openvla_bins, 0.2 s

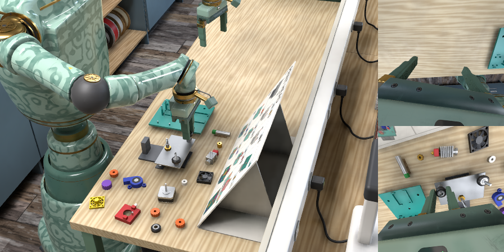R -2 18 1595, 6 79 61, -34 59 -73, 25. L 83 -307 1863, 7 79 61, -60 52 -61, 110. Base. Camera 1055, -6 -79 -61

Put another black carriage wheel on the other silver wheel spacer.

129 131 130 128 128 128 47 128 128 128 128 128 128 255 128 128 128
